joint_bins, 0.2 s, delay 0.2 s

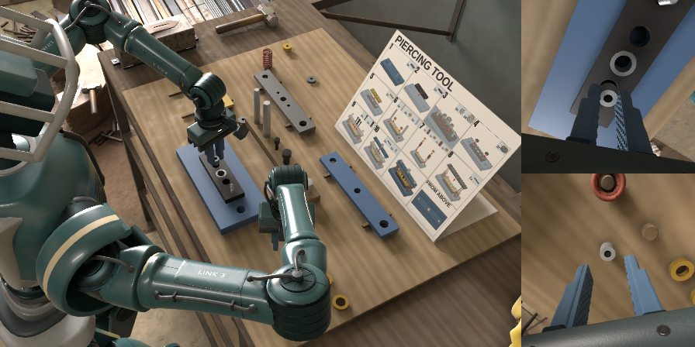R joints 110 60 -122 116 -88 73 8, 404 -275 75, 0 -1 -100, 71 -70 1, 33. L joints 102 15 -111 93 -79 72 -15, 448 18 83, 1 0 -100, -100 -1 -1, 16. Torso joints 427. Base. Camera -61 -720 1065, 43 48 -76, 74 -67 -1

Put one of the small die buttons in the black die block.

128 128 128 128 128 128 128 76 127 128 127 128 127 127 128 0 128 128 128 128
